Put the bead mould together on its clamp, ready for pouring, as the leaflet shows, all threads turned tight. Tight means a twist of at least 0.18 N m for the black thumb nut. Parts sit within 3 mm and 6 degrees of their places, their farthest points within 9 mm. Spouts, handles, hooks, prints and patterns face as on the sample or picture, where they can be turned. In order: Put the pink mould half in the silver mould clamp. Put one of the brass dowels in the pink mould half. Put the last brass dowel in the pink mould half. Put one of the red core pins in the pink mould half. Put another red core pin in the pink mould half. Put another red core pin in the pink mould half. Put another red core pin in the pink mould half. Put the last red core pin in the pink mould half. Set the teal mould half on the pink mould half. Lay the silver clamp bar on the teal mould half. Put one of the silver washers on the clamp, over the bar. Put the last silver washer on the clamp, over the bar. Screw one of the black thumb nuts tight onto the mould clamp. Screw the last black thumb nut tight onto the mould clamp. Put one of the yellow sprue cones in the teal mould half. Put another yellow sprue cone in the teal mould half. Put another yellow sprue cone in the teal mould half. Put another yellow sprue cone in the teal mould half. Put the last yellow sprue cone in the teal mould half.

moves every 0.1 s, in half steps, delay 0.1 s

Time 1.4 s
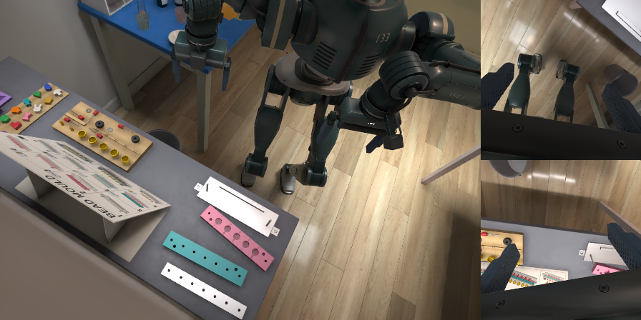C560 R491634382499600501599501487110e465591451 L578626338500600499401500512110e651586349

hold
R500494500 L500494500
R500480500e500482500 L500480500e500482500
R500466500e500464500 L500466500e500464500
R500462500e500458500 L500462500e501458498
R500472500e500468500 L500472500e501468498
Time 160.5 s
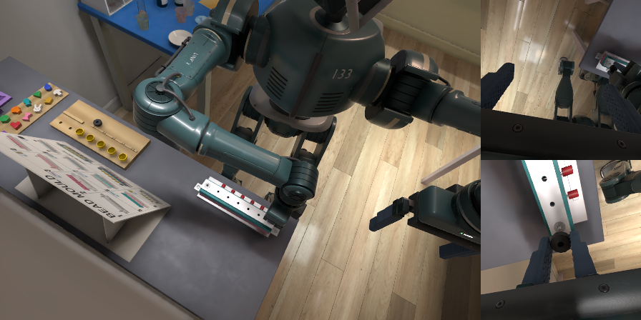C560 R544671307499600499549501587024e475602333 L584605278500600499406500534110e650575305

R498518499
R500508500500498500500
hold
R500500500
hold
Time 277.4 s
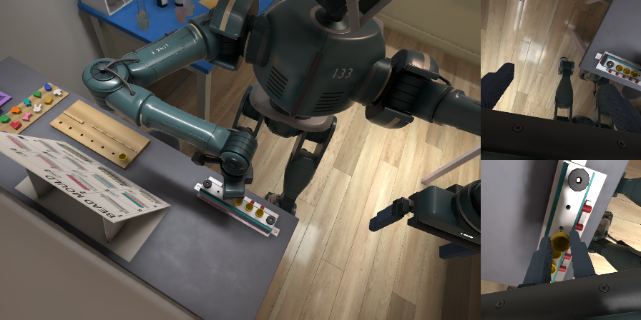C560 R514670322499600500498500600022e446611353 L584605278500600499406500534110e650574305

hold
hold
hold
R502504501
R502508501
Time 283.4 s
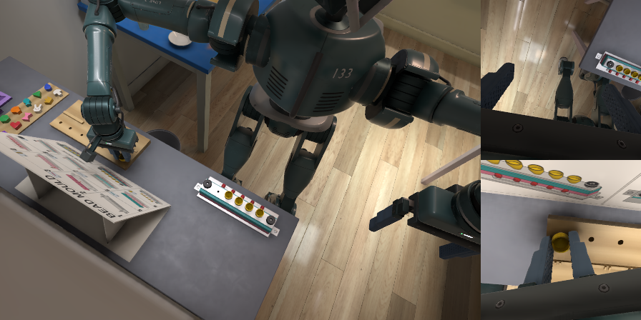C560 R437683351499600501401499515021e430609423 L584605278500600500406500534110e650574305

R506424499500498500500
R524420492500492500500
R547430483501484498500
R574458474501474498500
R594484465500466500500e488494440 Le502500501
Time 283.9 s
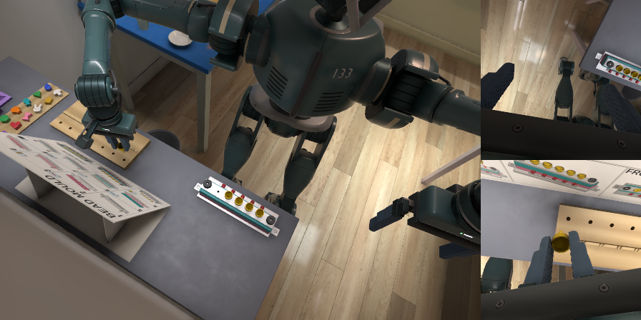C560 R443665349499600500400499507021e429608421 L584605278500600499406500534110e650574305

R603500462500462500500
R603500462500464500500
R605502463501464498500
R603500462500464500500
R605500463500462500500e510494392 Le502500501
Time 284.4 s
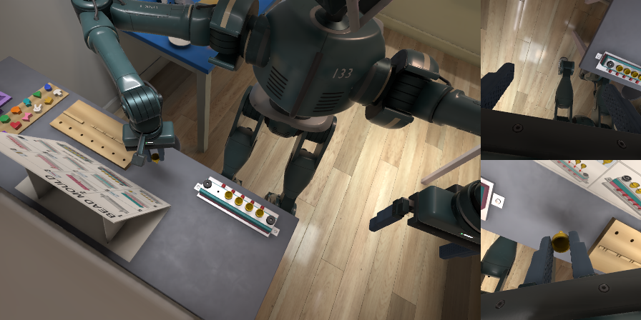C560 R470664339499600501403499474021e427607398 L584605278500600499406500534110e650574305

R605500463500464500500e518494388
R605500463501464498500e530496386
R602502463499464497500e541498388
R598502466498466499500
R589504469500470500500
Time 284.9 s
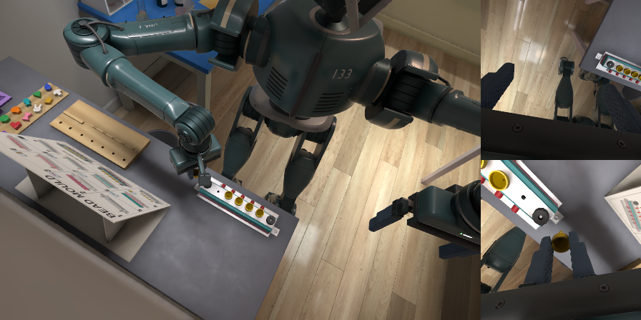C560 R497665330498600500417499444021e436606369 L584605278500600500406500534110e649575306

R559516478501478498500
R528526490
R507520497498498499500
hold
hold
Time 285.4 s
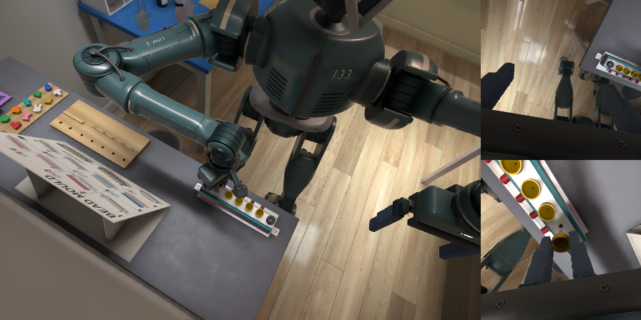C560 R507669326499600500425499434021e441608360 L584604278500600499406500534110e649574306

R500508500502500501500
R501516498
R501518498
R501516498502500501500
R500510500
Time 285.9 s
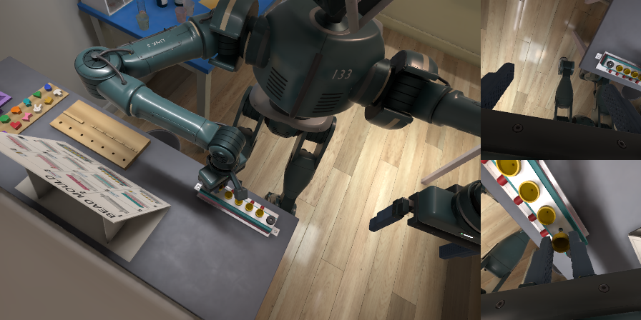C560 R508671326498600501425499434021e442610359 L584605278500600500406500534110e650574306

hold
hold
R499506502
R499514502
R500522500
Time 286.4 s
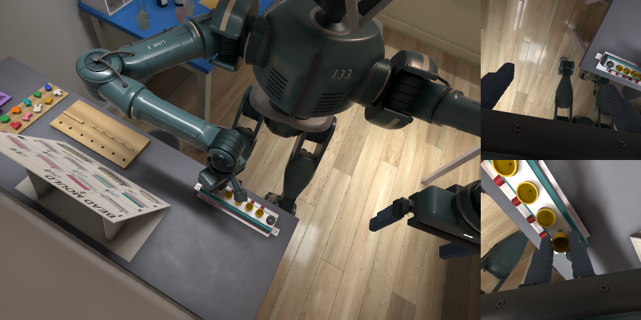C560 R508674326498600502425499434021e442611359 L584605278500600499406500534110e650574306

R498522499
R500514500
hold
hold
R500502500500500500511
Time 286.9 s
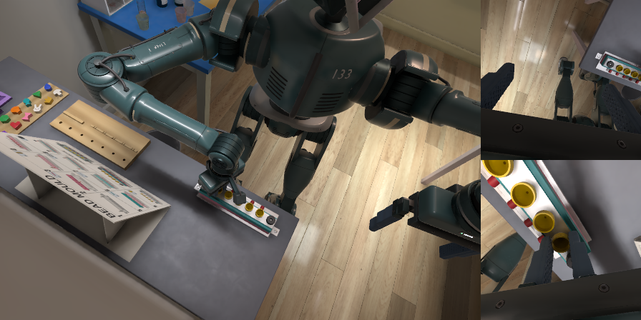C560 R507676326498600502425499434021e442612359 L584605278500600499406500534110e650574306

hold
hold
hold
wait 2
R500486500
R504470498
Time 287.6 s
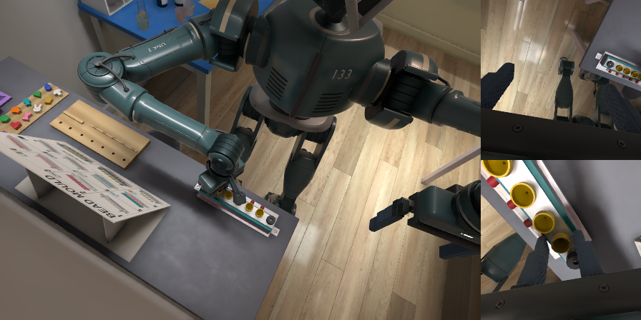C560 R507676326498600502425499434032e442612359 L584605278500600500406500534110e650575306

R515452491
R531440484498498499540
R551438476498498499540
R564442470499500497540e549468446
R572446465501500498540e559468441
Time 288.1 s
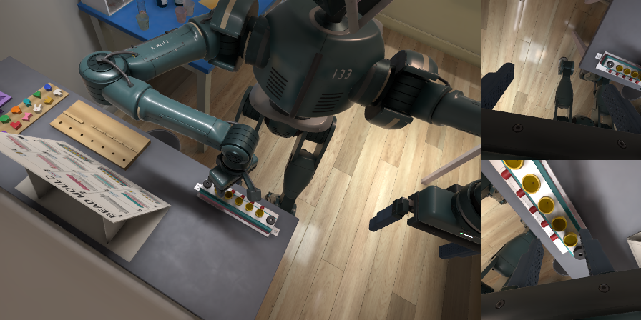C560 R517662322498600501425499433055e449605351 L584604278500600499406500534110e650574306

R572446465499500497540e561470446
R568452468499500497540e558474454
R559456471499500497537
R542468479
R528478487
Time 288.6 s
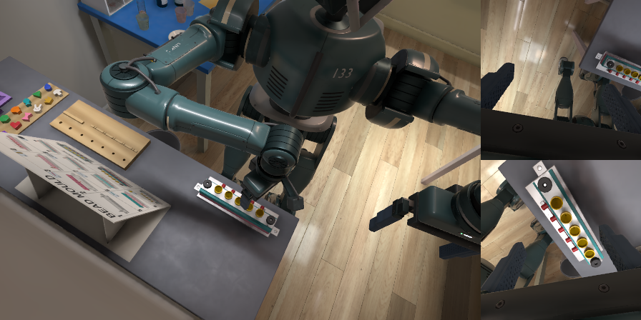C560 R533650314500600501425500433100e463598340 L584605278500600500406500534110e650574305

R513490494
hold
R500500500
hold
hold
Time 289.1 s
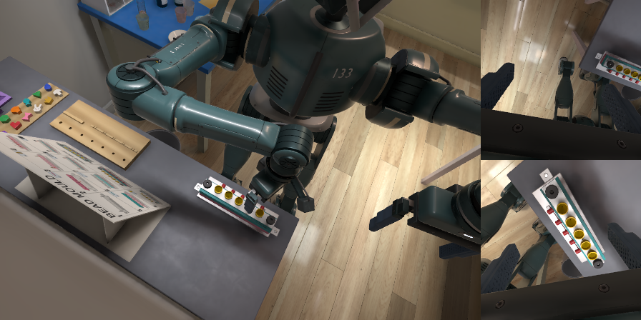C560 R535649313500600501425500433110e464598339 L584605278500600499406500534110e650574306

hold
hold
hold
hold
hold
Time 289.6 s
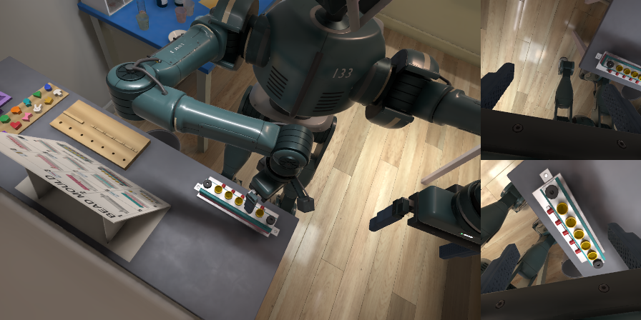C560 R535649313500600500425500433110e464598339 L584605278500600499406500534110e650574306

done
